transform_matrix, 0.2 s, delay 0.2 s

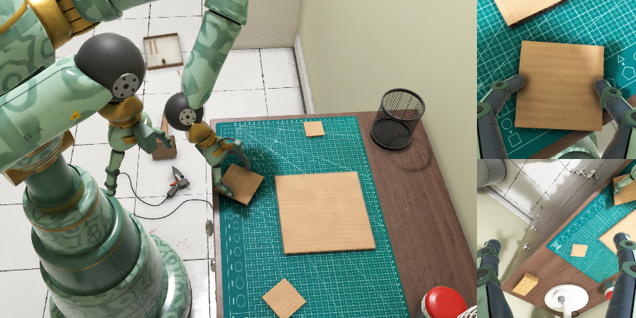R 357 33 266, 0 0 -100, 0 100 0, 83, tips 0 -49 96, 0 49 97. L 362 219 23, 60 14 -79, 23 -97 0, 54, tips 0 35 96, 0 -30 97. Camera 678 -136 763, -38 43 -82, 75 66 0
right matrix: -1.000 -0.001 -0.002 0.357 -0.001 1.000 -0.002 0.033 0.002 -0.002 -1.000 0.266; gripper: 0.083; thumb: 0.000 -0.049 0.096; index: 0.000 0.049 0.097
left matrix: 0.767 0.231 0.598 0.362 0.181 -0.973 0.144 0.219 0.616 -0.003 -0.788 0.023; gripper: 0.054; thumb: 0.000 0.035 0.096; index: 0.000 -0.030 0.097

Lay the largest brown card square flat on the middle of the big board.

right matrix: -1.000 -0.001 -0.001 0.356 -0.001 1.000 -0.001 0.033 0.001 -0.001 -1.000 0.266
left matrix: 0.767 0.232 0.599 0.362 0.182 -0.973 0.145 0.219 0.616 -0.002 -0.788 0.041; gripper: 0.040; thumb: 0.000 0.027 0.097; index: 0.000 -0.020 0.096
